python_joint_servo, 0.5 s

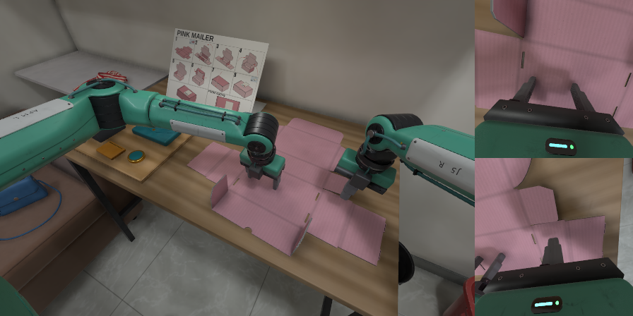R joints 104 36 -117 84 -72 70 -135, 669 -226 54, -1 9 -100, -5 -99 -9, 0. L joints 83 16 -92 89 71 -83 74, 630 -8 17, 22 0 -98, -1 -100 0, 74. Torso joints 516. Base. Camera 228 -169 523, 61 38 -70, 53 -85 0
right.servo_j([1.813, 0.631, -2.045, 1.466, -1.259, 1.218, -2.364])
right.gripper.move(0.000)
left.servo_j([1.446, 0.278, -1.599, 1.553, 1.238, -1.442, 1.291])
left.gripper.move(0.074)
torso.move(0.516)
base.move(0.000, 0.000, 0.000)

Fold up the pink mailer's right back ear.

right.servo_j([1.727, 0.532, -2.078, 1.208, -1.276, 1.222, -2.503])
left.servo_j([1.431, 0.279, -1.604, 1.548, 1.232, -1.425, 1.294])
torso.move(0.515)
